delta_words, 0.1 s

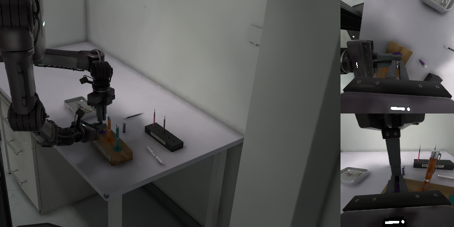R -224 923 1538, 56 21 80, 82 0 -57, 9. L -224 887 1537, 0 100 0, 58 0 82, 9. Base. Camera 998, 3 48 87, 100 -6 0

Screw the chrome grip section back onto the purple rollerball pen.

R right 0 tipaway 0 close 9 L up 3 cw 6 close 9 B500500500
